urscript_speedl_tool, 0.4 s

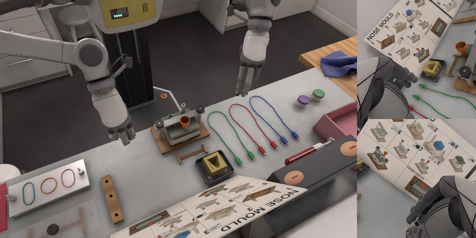R -142 556 349, 0 100 0, 43 0 -90, 4, tips 17 39 134, 25 59 135, 7 60 135, -11 45 62. L 207 513 538, 0 100 0, 17 0 99, 104, tips 9 10 133, 25 -112 135, 7 -112 135, -11 -44 71. Base. Camera 716, 1 81 59, 100 -1 0

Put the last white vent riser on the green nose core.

speedl(in_tool([0.217, -0.084, -0.022, 0.00, 0.00, 0.00]), a=5) # right
rq_move(255) # right
set_thumb([-0.002, 0.001, 0.000]) # right
set_index([0.000, 0.000, 0.000]) # right
set_middle([0.000, 0.000, 0.000]) # right
set_ring([-0.003, 0.004, -0.004]) # right
speedl(in_tool([-0.001, 0.001, 0.000, 0.00, 0.00, 0.00]), a=5) # left
rq_move(0) # left
set_thumb([0.000, 0.000, 0.000]) # left
set_index([0.000, 0.000, 0.000]) # left
set_middle([0.000, 0.000, 0.000]) # left
set_ring([0.000, 0.000, 0.000]) # left
set_base([0.000, 0.000, 0.000])
